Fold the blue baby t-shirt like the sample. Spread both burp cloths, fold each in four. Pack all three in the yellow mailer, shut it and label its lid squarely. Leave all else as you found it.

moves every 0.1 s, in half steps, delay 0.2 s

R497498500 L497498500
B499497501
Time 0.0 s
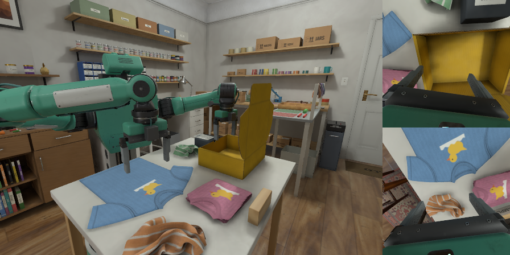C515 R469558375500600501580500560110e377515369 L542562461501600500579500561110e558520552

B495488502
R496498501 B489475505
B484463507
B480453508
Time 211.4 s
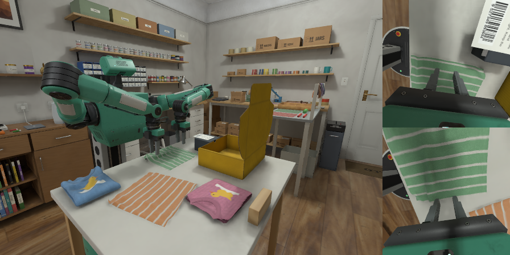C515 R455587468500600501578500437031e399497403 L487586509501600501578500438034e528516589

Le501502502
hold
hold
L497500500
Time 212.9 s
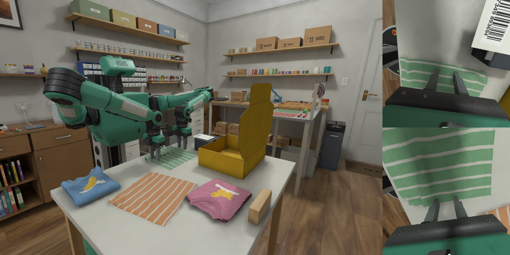C515 R455595467500600500578500437034e401502402 L489594507500600501578500438034e530520588

R497506500 L497506500e503504500
R497502500500500500497 Le502502499
R497502500500500500490
hold
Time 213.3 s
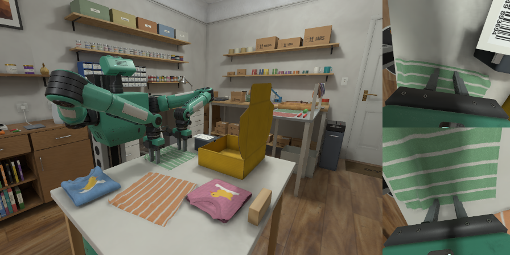C515 R454599468500600500578500437034e402504402 L489597507501600500578500438034e530522587

R499502498500500500509
hold
hold
L497502500498500501500
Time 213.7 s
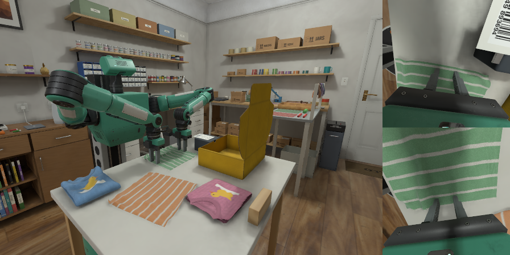C515 R454599468500600500578500437033e402504402 L489597507501600500578500438034e530521587

hold
hold
R497502500499500498494 L498502501501500502493
hold
hold
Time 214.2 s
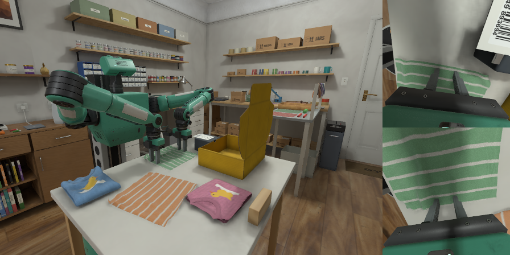C515 R454599468500600500578500437033e402504402 L488597507500600499578499438034e530522587

hold
R499502498500500500494 L496502501500500500495
hold
hold
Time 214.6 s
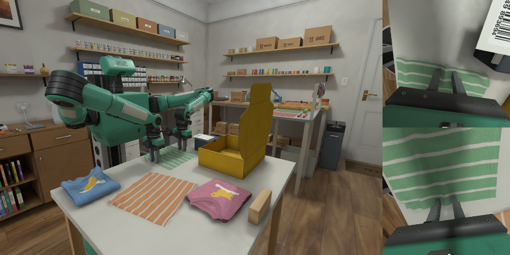C515 R454599468500600500578500437027e402504402 L489597507500600500578500438027e530522587

R500502500500500500495 L498502501501500502494
hold
hold
R497502500499500498494 L498502501500500500494
